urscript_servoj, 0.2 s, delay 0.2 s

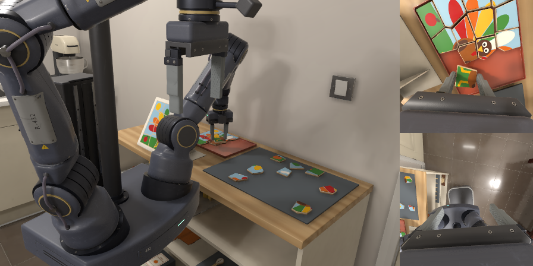R joints -24 11 16 67 -20 115 34, 354 -129 454, 0 0 -100, 0 -100 0, 110. L joints 65 25 -51 95 33 53 12, -29 629 60, 0 0 -100, 66 75 0, 50. Torso joints 535. Base. Camera 644 -570 587, -51 79 -35, 84 55 2
servoj([-0.4232, 0.1923, 0.2876, 1.1679, -0.3490, 2.0020, 0.5995]) # right
rq_move(0) # right
servoj([1.1341, 0.4311, -0.8930, 1.6592, 0.5761, 0.9276, 0.2087]) # left
rq_move(139) # left
set_torso([0.535])
set_base([0.000, 0.000, 0.0000])

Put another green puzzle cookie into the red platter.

servoj([1.2302, 0.5111, -0.9397, 1.6660, 0.7182, 0.9382, 0.4720]) # left
rq_move(150) # left
set_base([0.000, 0.000, -0.0001])
